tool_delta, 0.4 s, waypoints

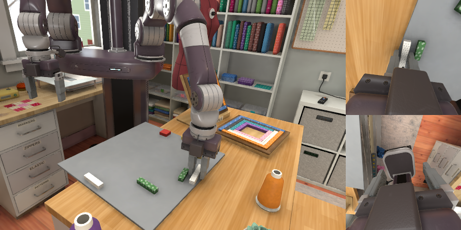R -412 269 703, 0 100 0, -99 0 15, 94. L 92 401 505, 0 100 0, -90 0 43, 24. Base. Camera 1130, 2 41 91, 100 -5 0

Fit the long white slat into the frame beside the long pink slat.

R500500500 L500500500500500500476 B500500500
